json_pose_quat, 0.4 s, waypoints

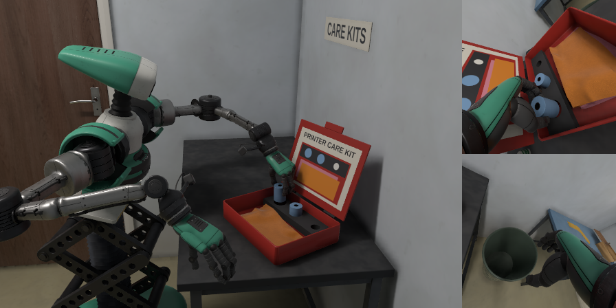R 428 -467 160, 8 -2 -100, 94 -34 9, 70, tips 15 4 125, 21 89 125, 4 90 126, -12 90 122, -28 92 108. L 608 75 86, 14 13 -98, -66 75 1, 34, tips 15 -15 124, 24 -66 125, 6 -62 125, -10 -43 56, -22 -42 51. Base. Camera 532 -1169 716, -8 93 -37, 100 8 0
{"right": {"position": [0.428, -0.467, 0.160], "rotation": [0.034, 0.818, 0.573, 0.027], "gripper": 0.070, "thumb": [0.015, 0.004, 0.125], "index": [0.021, 0.089, 0.125], "middle": [0.004, 0.090, 0.126], "ring": [-0.012, 0.090, 0.122], "little": [-0.028, 0.092, 0.108]}, "left": {"position": [0.608, 0.075, 0.086], "rotation": [0.086, -0.352, 0.931, 0.036], "gripper": 0.034, "thumb": [0.015, -0.015, 0.124], "index": [0.024, -0.066, 0.125], "middle": [0.006, -0.062, 0.125], "ring": [-0.010, -0.043, 0.056], "little": [-0.022, -0.042, 0.051]}, "base": [0.000, 0.000, 0.000]}

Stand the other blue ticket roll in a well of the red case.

{"left": {"position": [0.608, 0.075, 0.077], "gripper": 0.019, "thumb": [0.016, -0.044, 0.117], "index": [0.022, -0.052, 0.120], "middle": [0.006, -0.049, 0.118], "ring": [-0.011, -0.042, 0.056]}}
